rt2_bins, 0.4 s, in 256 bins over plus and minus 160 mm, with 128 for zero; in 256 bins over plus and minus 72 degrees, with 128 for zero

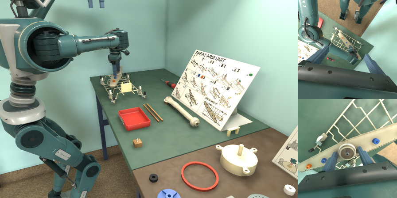R 491 60 101, 0 1 -100, -75 -66 -1, 63. L 351 -27 493, 0 2 -100, -1 100 2, 110. Base. Camera -128 -1009 466, 58 70 -42, 77 -64 0

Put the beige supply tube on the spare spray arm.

0 128 128 135 128 128 128 110 128 128 128 128 128 128 0 128 128 128
